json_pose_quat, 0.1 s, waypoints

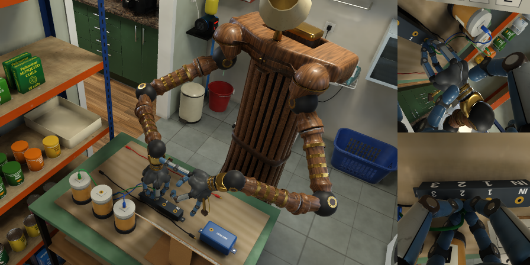R 679 -49 84, 5 8 -100, 52 85 10, 7, tips 0 -15 178, 12 0 179, 1 11 178, -14 0 181. L 693 87 270, 38 -74 -56, 91 41 7, 29, tips 0 24 163, 146 0 157, 0 -24 163, -146 0 158. Base. Camera 1339 731 1364, -58 -50 -65, -71 69 11
{"right": {"position": [0.679, -0.049, 0.084], "rotation": [0.015, 0.270, 0.962, 0.047], "gripper": 0.007, "thumb": [0.000, -0.015, 0.178], "index": [0.012, 0.000, 0.179], "middle": [0.001, 0.011, 0.178], "ring": [-0.014, 0.000, 0.181]}, "left": {"position": [0.693, 0.087, 0.270], "rotation": [0.409, 0.492, 0.734, -0.228], "gripper": 0.029, "thumb": [0.000, 0.024, 0.163], "index": [0.146, 0.000, 0.157], "middle": [0.000, -0.024, 0.163], "ring": [-0.146, 0.000, 0.158]}, "base": [0.000, 0.000, 0.000]}

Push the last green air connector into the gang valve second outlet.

{"right": {"position": [0.679, -0.049, 0.070], "rotation": [0.015, 0.270, 0.962, 0.046], "gripper": 0.000, "thumb": [0.000, 0.012, 0.160], "index": [-0.025, -0.005, 0.151], "middle": [0.002, -0.020, 0.154], "ring": [0.029, -0.002, 0.146]}, "left": {"position": [0.693, 0.086, 0.271], "rotation": [0.408, 0.492, 0.735, -0.227], "thumb": [0.000, 0.024, 0.162], "index": [0.145, 0.000, 0.158]}, "base": [0.000, 0.001, 0.000]}
